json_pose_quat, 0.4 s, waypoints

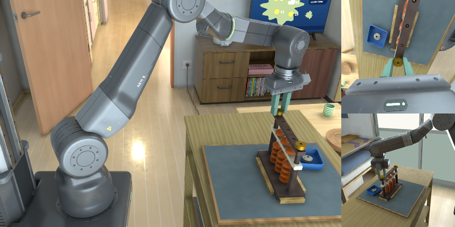R 634 240 1004, 1 0 -100, -93 -36 -1, 27. Base. Camera 285 -685 1534, 1 86 -51, 100 -1 0
{"arm": {"position": [0.634, 0.240, 1.004], "rotation": [0.003, -0.825, 0.566, -0.001], "gripper": 0.027}, "base": [0.000, 0.000, 0.000]}

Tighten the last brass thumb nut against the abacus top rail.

{"arm": {"position": [0.634, 0.238, 1.004], "rotation": [-0.002, -0.505, 0.863, 0.001], "gripper": 0.021}}
